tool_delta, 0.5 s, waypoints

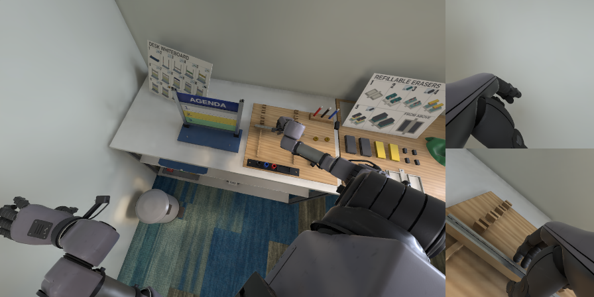R 325 834 487, 1 100 3, 17 -3 98, 29, tips 15 25 124, 22 69 126, 5 69 125, -11 40 66, -27 38 59. L -475 472 34, -65 71 26, 72 69 -9, 96, tips 15 12 123, 26 -105 124, 5 -106 125, -16 -106 122, -40 -102 103. Base. Camera 869, 0 92 40, 100 0 0

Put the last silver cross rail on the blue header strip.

R500500500500500500482t500508500i498489500m500490500r500500500l500500500 L500500500 B500500500
